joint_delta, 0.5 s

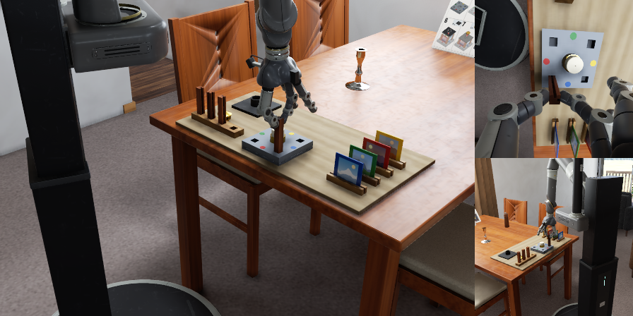R joints -2 47 2 127 6 3 -28, 471 33 140, 7 3 -100, 92 39 8, 12, tips 0 -18 175, 30 96 176, 0 17 177, -30 106 172. Torso joints 938. Base. Camera -96 -1181 765, 30 82 -49, 94 -35 -1

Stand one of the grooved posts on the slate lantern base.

R504518502494501487502505t500497500i500500500m500503500r500501499 B500500500
